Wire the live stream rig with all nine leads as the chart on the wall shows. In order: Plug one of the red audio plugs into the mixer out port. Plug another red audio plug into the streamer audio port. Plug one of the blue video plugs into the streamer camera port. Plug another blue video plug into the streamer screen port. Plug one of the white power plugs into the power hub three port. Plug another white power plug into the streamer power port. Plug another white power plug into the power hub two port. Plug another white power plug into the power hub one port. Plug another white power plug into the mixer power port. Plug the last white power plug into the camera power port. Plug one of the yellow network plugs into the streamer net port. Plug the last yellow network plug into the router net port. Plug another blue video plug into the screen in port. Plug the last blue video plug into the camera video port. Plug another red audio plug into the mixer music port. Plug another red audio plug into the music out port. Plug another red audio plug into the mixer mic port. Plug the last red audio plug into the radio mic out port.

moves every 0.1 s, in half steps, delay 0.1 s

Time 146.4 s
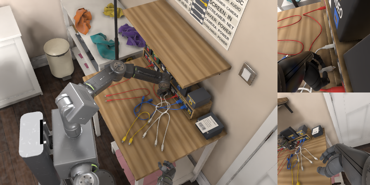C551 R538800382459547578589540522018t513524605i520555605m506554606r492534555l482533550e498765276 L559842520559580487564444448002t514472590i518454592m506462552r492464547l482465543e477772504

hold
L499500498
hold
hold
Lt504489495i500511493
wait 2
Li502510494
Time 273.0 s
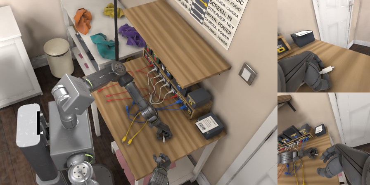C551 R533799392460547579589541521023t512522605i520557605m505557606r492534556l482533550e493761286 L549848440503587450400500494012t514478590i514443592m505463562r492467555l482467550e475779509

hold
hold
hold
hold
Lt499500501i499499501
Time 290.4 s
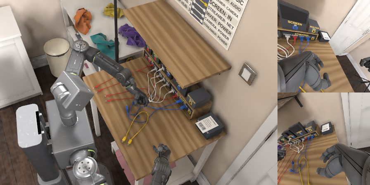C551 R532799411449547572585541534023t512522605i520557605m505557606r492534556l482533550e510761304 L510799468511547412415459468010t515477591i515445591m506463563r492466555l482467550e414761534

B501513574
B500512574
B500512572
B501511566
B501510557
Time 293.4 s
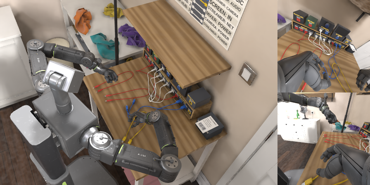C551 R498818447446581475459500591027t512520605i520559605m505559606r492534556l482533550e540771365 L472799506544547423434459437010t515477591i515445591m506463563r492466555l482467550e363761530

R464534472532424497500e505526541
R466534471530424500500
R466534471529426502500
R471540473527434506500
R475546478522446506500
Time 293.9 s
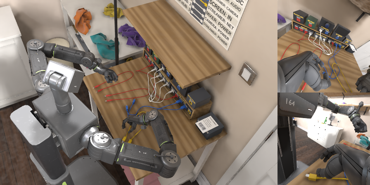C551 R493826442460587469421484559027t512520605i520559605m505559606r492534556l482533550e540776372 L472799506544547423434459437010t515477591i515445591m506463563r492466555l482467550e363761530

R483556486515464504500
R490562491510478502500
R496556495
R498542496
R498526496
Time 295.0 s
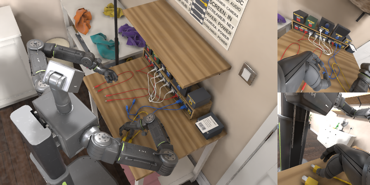C551 R491838440464588469412479543027t512520605i520559605m505559606r492534556l482533550e539783376 L472799506544547423434459437010t515477591i515445591m506463563r492466555l482467550e363761530

R503524497e500502504
R503528497499504498500
R501526497
R499522498
R500514500500500500500
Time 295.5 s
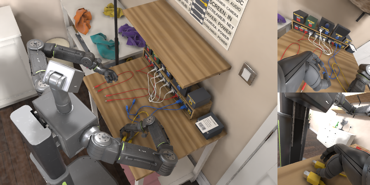C551 R491843439464588469413480545027t512520605i520559605m505559606r492534556l482533550e539784377 L472799506544547423434459437010t515477591i515445591m506463563r492466555l482467550e363761530

hold
hold
hold
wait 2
Rt498505500i500495500m500494499
hold
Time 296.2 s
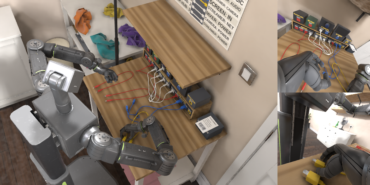C551 R491843440464588469413480545024t514521605i520558605m505558606r492534556l482533550e539785377 L472799506544547423434459438010t515477591i515445591m506463563r492466555l482467550e363761530

Ri500495500m500494500
Rt498504500i500495500m500495500
Rt498504500i500495500m500495500
Rt498504500i500495500m500495500
Rt498502499i500498499m500499499
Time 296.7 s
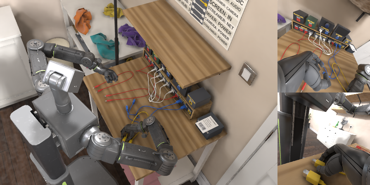C551 R491844440464588469413480545013t515526605i520552606m505550606r492534556l482533550e539785377 L472799506544547423434459437010t515477591i515445591m506463563r492466555l482467550e363761530

Rt499507497i499497498m500497498r500500498l500500499
Rl500500498
Rt499508498i499496499r500500497
Rm500497499l501500498
Rr500500498l501501498
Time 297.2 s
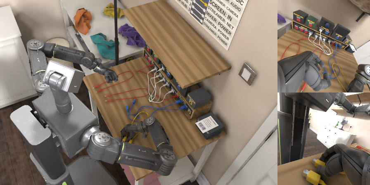C551 R491844440464588469413480545012t515527604i520551605m505550605r492534552l482533547e539785377 L472799506544547423434459437010t515477591i515445591m506463563r492466555l482467550e363761530

Rr500500498
hold
Rm500496499r500500498l500500498
hold
R498496496
R498486496r500501499l500501499
R499472498
R499454498t499506499i500498500m500498499
R500432500500502500500
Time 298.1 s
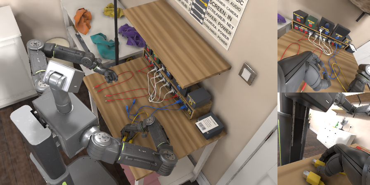C551 R491841439464588469413480545012t514526604i520551605m505550606r492535549l482535544e539783376 L472799506544547423434459438010t515477591i515445591m506463563r492466555l482467550e363761530

R503424501499506498500i500498499l500499501
R510426502496514495500i500497499r499500501
R518444505492524492500t501506498m500496498
R526464509492534491500t501507498e503468472
R529482511489542490500t501506498e501472473
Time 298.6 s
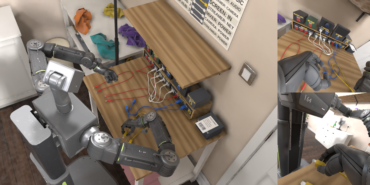C551 R493829440464588470416483552012t514527605i520551605m505551605r491535550l482534545e540777372 L472799506544547423433459438010t515477591i515445591m506463563r492466555l482467550e363761530

R532492512490544487500m500497499
R533496512487546486500
R533498512487546486500
R534498513485548487500
R534498513486548489500
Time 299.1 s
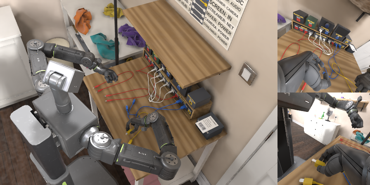C551 R499827443463589474435495576012t514526604i520551605m506551605r491535550l482534545e540773366 L472799506544547423434459438010t515477591i515445591m506463563r492466555l482467550e363761530

R534498513484548489500
R534498513484546489500
R534498513483546490500
R534498513483546492500
R534498513483546492500
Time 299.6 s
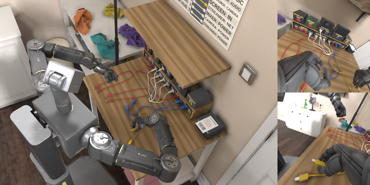C551 R506827446462589476462509592012t514526604i520551606m506551605r491535550l482534545e540770364 L472799506544547423434459437010t515477591i515445591m506463563r492466555l482467550e363761530

R536498513484548494500e501482497
R536498513482548495500
R536500513481548497500
R534500513481546497500
R534500513480546500500
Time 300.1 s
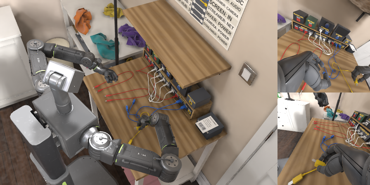C551 R513827449457587478493521597012t514526604i520551606m506551605r491535550l482534545e540767364 L472799506544547423434459437010t515477591i515445591m506463563r492466555l482467550e363761530

R534498513480546500500
R536498513480546500500
R536500513481546502500
R536500513481546502500
R536500513482548504500
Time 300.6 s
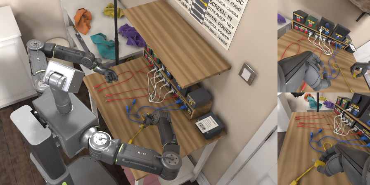C551 R520827452450584481522534591012t514526604i520551606m506551605r491535550l482534545e540766366 L472799506544547423434459437010t515477591i515445591m506463563r492466555l482467550e363761530

R536498513483548505500
R535498511483548507500e504490514
R535500511483546507500e504492514
R535500511484546509500e504492520
R535500511484546509500
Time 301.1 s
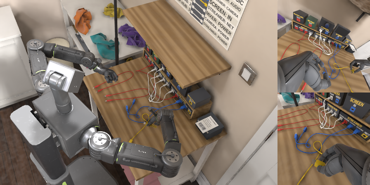C551 R527827455441580488548546575012t514526604i520551606m506551605r491535550l482534545e541765368 L472799506544547423434459437010t515477591i515445591m506463563r492466555l482467550e363761530

R535500511485548511500
R537500510485548511500
R537500510486548513500
R534498509489546514500
R534500509489546514500
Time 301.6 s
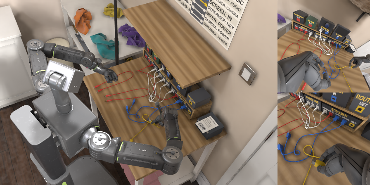C551 R534827458433574501564557552012t514527604i520551606m506551605r491535550l482534545e542764371 L472799506544547423434459437010t515477591i515445591m506463563r492466555l482467550e363761530

R534500509489546516500
R534500509489548516500
R534500509491548515500
R534500509492548517500e502498514
R534500509494546516500e502494510
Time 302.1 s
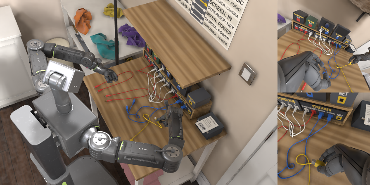C551 R541827460428567518570567526012t514527604i520551606m506551605r491535550l482534545e542765373 L472799506544547423434459437010t515477591i515445591m506463563r492466555l482467550e363761530

R532500508495546518500t502507498i499497499
R532500508496546517500t501506499
R532498508497548519500
R532500508497548519500
R532500508499548518500t501507498
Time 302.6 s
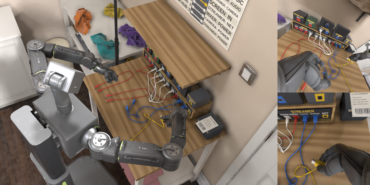C551 R548827463429560538565576502012t515526605i520551605m506550605r491535550l482534545e542765374 L472799506544547423434459437010t515477591i515445591m506463563r492466555l482467550e362762530

R532500508499548518500t501508498
R532500508502548519500i499496499m499496499r500501499
R532500508504546518500l500501499
R530500509505546517500
R530500509505546517500m500497498r500500499
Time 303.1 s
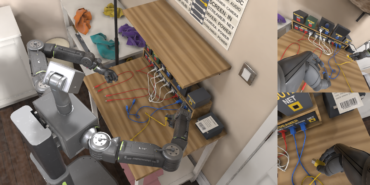C551 R554827466438551560552584483011t515527605i519551606m505550606r491535549l482534545e542766374 L472799506544547423434459437010t515477591i515445591m506463563r492466555l482467550e362762530

R529500507508548518500
R530500509508548518500
R530500509508548518500t500507498i500496499m500498499e498502496
R528500510509548516500t500506498i500497499e499500498
R526500510511548515500t500507498i500496499
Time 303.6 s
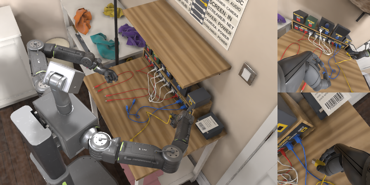C551 R561827468455541579534590473012t515527605i520551606m505550605r491535549l481535544e542767373 L472799506544547423434459437010t515477591i515445591m506463563r492466555l482467550e362762530

R526502510513548514500t500508498m500497499
R526502510515548513500t500507498m500498499
R526500510515548513500t499506498i500497499r500500501
R526504510512544512500l501499501
R530508513511540510500
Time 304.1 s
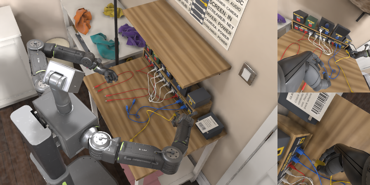C551 R567827471480530593516595473012t515527605i520551606m505550605r491535549l482535544e541768372 L472799506544547423434459437010t515477591i515445591m506463563r492466555l482467550e362761530

R535516515508532509500i499497499
R539528520507522506500
R543536523t501507498
R543542523503506501500m500497499
R540540522t501508498i499496499
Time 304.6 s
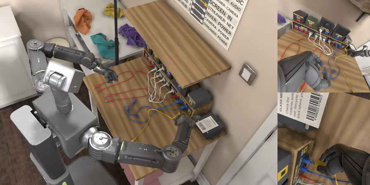C551 R575832475494525597507597475012t515527604i520551605m505550605r491535550l482534545e542773377 L472799506544547423434459437010t515477591i515445591m506463563r492466555l482467550e363761530

R531532517r500500499l500501499
R520522511
R511512504
Rt500506498
Rt500505499i500496499
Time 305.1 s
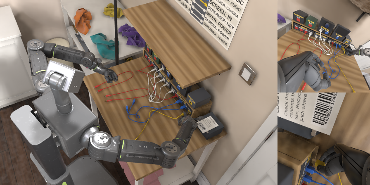C551 R581837478495524597506597476012t515527604i519552606m505550605r491535549l482535544e541777383 L472799506544547423434459437010t515477591i515445591m506463563r492466555l482467550e362761530

Rr500500501l500499501
Ri500497499
Rm500498500
hold
hold
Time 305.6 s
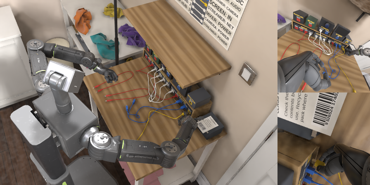C551 R581837478495525597506597476012t515526605i520551605m505550605r491535550l482534545e541777383 L472799506544547423434459437010t515477591i515445591m506463563r492466555l482467550e362761530

hold
hold
R503502501505504502500t501508498i499496499m500497499
R508504503508508503500t501512496i499494498m500495497r500500499
R509506505508508503500r500501498l501501499
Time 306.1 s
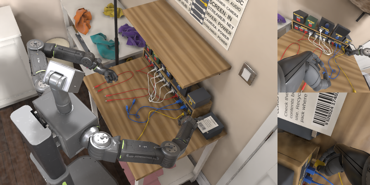C551 R581837478497523597505597477011t515527605i520551605m505550605r491535550l482534545e541777383 L472799506544547423434459437010t515477591i515445591m506463563r492466555l482467550e362761530

R508504503t501513496i499493498m499494498
R505500502r500501498l500501498
R505498502502502499500
R505498502
R505498502
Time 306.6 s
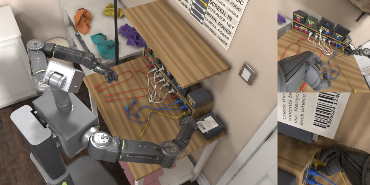C551 R583838479499520598504598480011t515527604i520551606m505549606r492536547l482535543e541779384 L472799506544547423434459437010t515477591i515445591m506463563r492466555l482467550e362761530

hold
hold
hold
R503500501501498497500t501518494i499491497m500492497
R503502501502496495500t503529486i498485494m500487493r500500501l501500501
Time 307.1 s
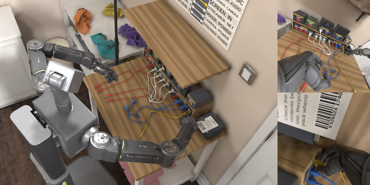C551 R584838479499520598504598480010t515527604i520551605m505550606r492536547l482535543e541779385 L472799506544547423434459437010t515477591i515445591m506463563r492466555l482467550e362761530

R504502500504496494500t505540475i496479489m499481488
R504500500506496493500i496479490m499480488
R507500501i495479490m498479488r500500499l500500499
R511498504503498497500t506539475
R511500504m499480488
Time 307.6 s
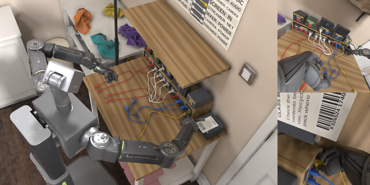C551 R584838479497518598508598482009t514529604i520550605m505549605r492536547l482535543e540780385 L472799506544547423433459437010t515477591i515445591m506463563r492466555l482467550e363761530

R511498506
R509498507
R511498506
R511498506
hold
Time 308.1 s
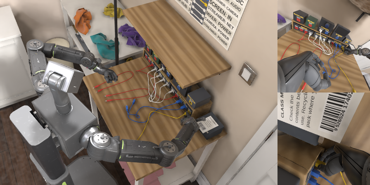C551 R585838480496518598508598482009t514529604i520550605m505549605r492536547l482535543e540781386 L472799506544547423433459437010t515477591i515445591m506463563r492466555l482467550e363761530

R511496506
R509496507
R510498509t505539476
R509500507
hold
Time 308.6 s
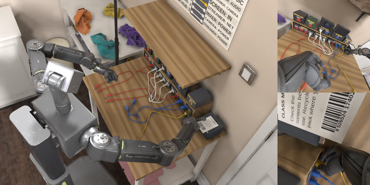C551 R586838480496518598508598482008t513529604i520550605m505549605r492536547l482535543e540781387 L472799506544547423433459437010t515477591i515445591m506463563r492466555l482467550e363761530

R509498505
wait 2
R506498504t504533482i497482492m499483490
R503498503t503526488i498486494m499486493
R501498502t502521491i498488495m499489494
R498498501t501518493i497490496m500491495
Rt500516494i498491497m501492496
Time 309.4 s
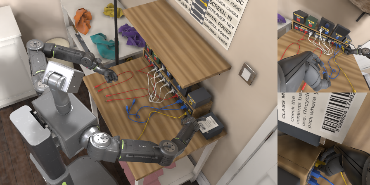C551 R586838480497519598508598482009t514528604i521550605m504549605r492536547l482535543e540781386 L472799506544547423434459437010t515477591i515445591m506463563r492466555l482467550e363761530

Rt500514496i498492498m501493497
Rt500513496i499493498m500494497
R500498500t499512496
hold
Rt499511497i499493498m500495498
Rt499508498i499495498m500496498
R500498500498500496500t500503499i500498499m500499499e502490506
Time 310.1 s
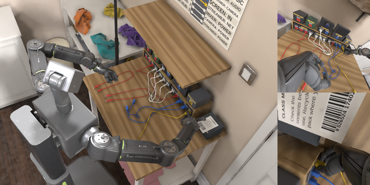C551 R585838480497518598508598482011t514527605i520551606m505550606r492536547l482535543e540781386 L472799506544547423434459437010t515477591i515445591m506463563r492466555l482467550e363761530

R500496500494500496500t500499500i500501500m500501500
R500494500488500492500t500499500i500501500
R499492498480500489500t500498500i500502500m500502500
R499492498477500486500t500498500i500503500m500502500
R497490499473500483500t500496500i500505500m500504500
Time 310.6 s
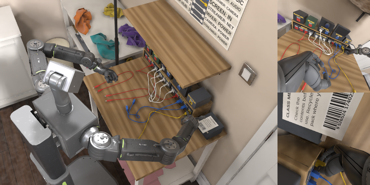C551 R585838480498527596513596474016t514525605i520554606m505552606r492536547l482535543e541776387 L472799506544547423434459437010t515477591i515445591m506463563r492466555l482467550e362761530

R497490497471500484500t500498500
R496488495471500484500i500503500
R494484485477500486500t499500500i500501500m500502500r500500502l500499503
R490476472483500490500i500499500r500499503
R477462453489500494500m500500499l500499502
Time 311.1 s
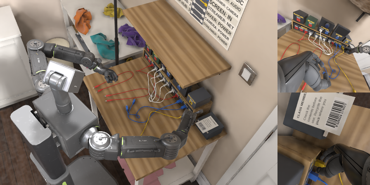C551 R585836478501543590522588458022t513523605i520558606m505557606r492536549l482534545e542769389 L472799506544547423433459438010t515477591i515445591m506463563r492466555l482467550e362761530

R466450443l500500501
R462448447r500500502l500500501
R466454458e499464448
R476468475l500500501e501476471
Rr500500502l500500501
